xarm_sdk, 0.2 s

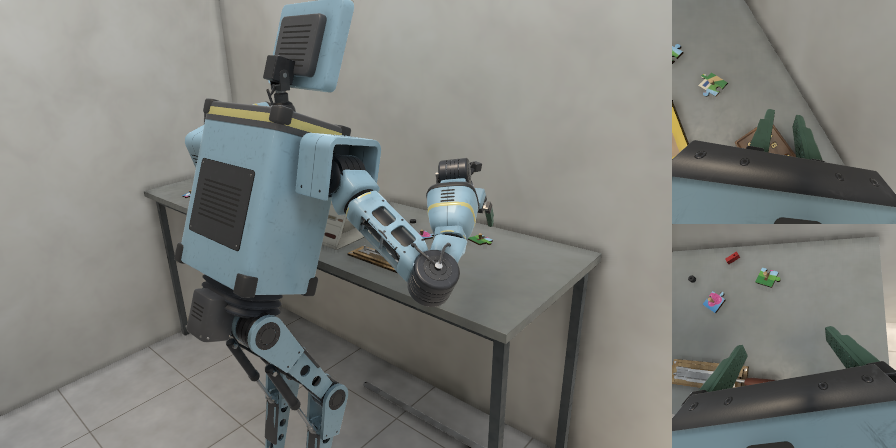R 399 -390 172, 58 16 -79, 27 -96 0, 110. L 608 640 202, 43 52 -74, 78 -63 1, 27. Base. Camera -771 -1125 701, 63 69 -36, 72 -69 -6
right.set_servo_cartesian([399.0, -390.1, 171.8, -179.9, -37.4, 15.4])
right.set_gripper_position(850)
left.set_servo_cartesian([607.7, 639.5, 202.1, 179.1, -42.5, 51.8])
left.set_gripper_position(209)
base.move(0.0, 0.0, 0.0)

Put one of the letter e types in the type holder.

right.set_servo_cartesian([399.0, -390.0, 171.9, -179.9, -37.3, 15.4])
left.set_servo_cartesian([600.1, 638.2, 149.8, 179.3, -42.8, 47.4])
base.move(0.1, 0.1, 0.0)
